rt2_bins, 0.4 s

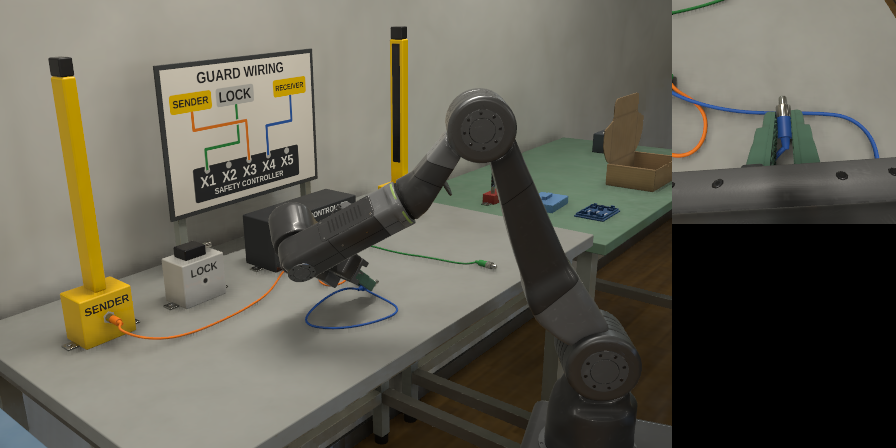R 492 -44 38, -31 -68 -66, -91 41 0, 13. Base. Camera 4 1111 569, 41 -86 -31, -91 -42 -3

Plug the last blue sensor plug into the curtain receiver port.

0 129 78 165 130 128 179 254 128 128 128
